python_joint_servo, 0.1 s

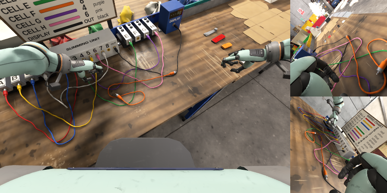R joints 22 83 -19 101 151 -70 -50, 428 -321 143, 9 28 -96, 28 91 30, 14, tips 14 21 90, 14 58 91, 5 36 62. L joints 59 87 -68 125 98 -33 0, 414 206 105, 6 -11 -99, -53 84 -13, 14, tips 14 -21 91, 14 -58 92, 5 -37 62. Torso joints 269. Base. Head 0 57. Camera 110 -1 527, 46 0 -89, 0 -100 0
right.servo_j([0.381, 1.444, -0.337, 1.764, 2.638, -1.215, -0.867])
right.gripper.move(0.014)
right.move_thumb(0.014, 0.021, 0.090)
right.move_index(0.014, 0.058, 0.091)
right.move_middle(0.005, 0.036, 0.062)
left.servo_j([1.027, 1.517, -1.192, 2.186, 1.710, -0.572, -0.007])
left.gripper.move(0.014)
left.move_thumb(0.014, -0.021, 0.091)
left.move_index(0.014, -0.058, 0.092)
left.move_middle(0.005, -0.037, 0.062)
torso.move(0.269)
base.move(0.000, 0.000, 0.000)
head.move(0.002, 1.000)

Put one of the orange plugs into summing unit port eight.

left.servo_j([1.024, 1.398, -1.202, 2.341, 1.202, -0.796, 0.735])
left.move_thumb(0.014, -0.020, 0.091)
left.move_index(0.014, -0.058, 0.091)
left.move_middle(0.005, -0.036, 0.062)
